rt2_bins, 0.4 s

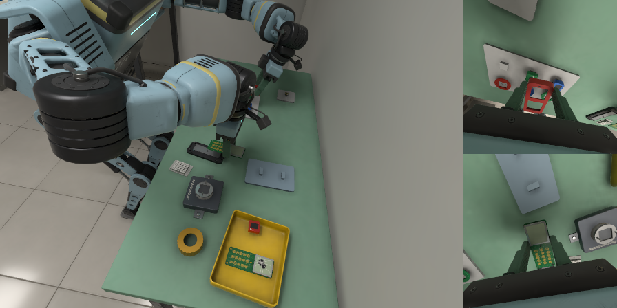R 484 -220 820, 2 -1 -100, -13 -99 0, 41. L 530 87 831, -37 -4 -93, 11 -99 -1, 50. Base. Camera 527 -682 1313, -5 66 -75, 98 17 9

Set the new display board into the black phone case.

0 84 136 115 129 129 118 168 128 128 128 128 128 128 153 128 128 128
